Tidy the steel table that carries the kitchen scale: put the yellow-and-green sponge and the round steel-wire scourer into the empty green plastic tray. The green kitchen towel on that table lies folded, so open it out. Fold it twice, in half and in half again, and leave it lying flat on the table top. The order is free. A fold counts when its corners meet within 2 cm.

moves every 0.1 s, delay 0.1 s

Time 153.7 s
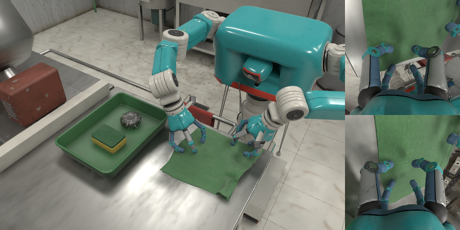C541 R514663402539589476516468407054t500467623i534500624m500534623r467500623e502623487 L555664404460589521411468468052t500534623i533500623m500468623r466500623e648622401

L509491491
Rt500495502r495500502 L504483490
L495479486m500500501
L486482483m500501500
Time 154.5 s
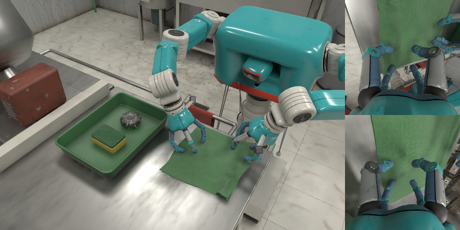C541 R514662402539589476516468407055t500466624i534500624m500534623r466500624e502623487 L550656392460589522411468468054t500534623i533500623m500466623r466500623e639620403

Rr495500500 L489499493
hold
Rt500496500
L500498500
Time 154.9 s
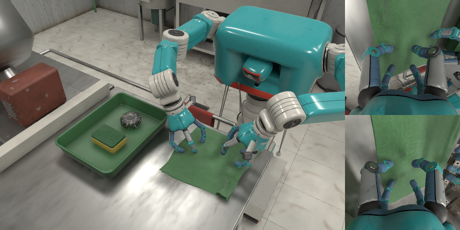C541 R514662402539589476516468407055t500466624i534500624m500534623r465500623e502623487 L544656388460589522411468468054t500534623i533500623m500466623r466500623e631620405

hold
Rr496500501
Rr497500501
hold
L500499500
L500499499
hold
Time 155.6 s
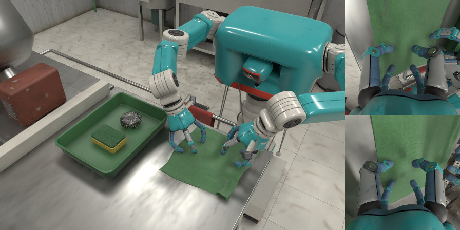C541 R514663402539589476516468407055t500466623i534500624m500534623r466500623e502623487 L544656388460589521411468468054t500534623i533500623m500466623r466500623e631620405

hold
hold
R500498500t500497501 L498505499500501500500
R500494499500499500500r498500501 L496512498500502500500
R500493499r498500501 L496516497500502500500
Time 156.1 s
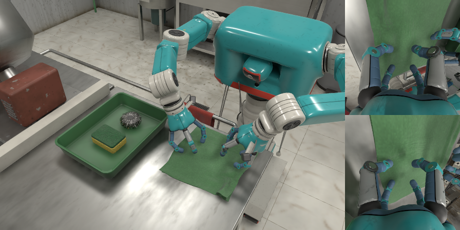C541 R514662402539589476516468407057t500464623i534500624m500534623r464500623e502623486 L543658387460589522411468469054t500534623i533500623m500466623r466500623e630621405

R501495500499499500500t500501500r501500500 L497515498500502500500
R501502500t500503499r502500499 L499513500
R500507500r503500499 L500511501
R501506501
